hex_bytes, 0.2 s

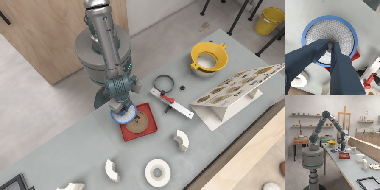R -90 793 315, -1 100 -1, 60 1 80, 12. Base. Camera 928, 0 90 45, 100 0 0

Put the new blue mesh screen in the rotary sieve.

733AA37A8800800800FFA800800800
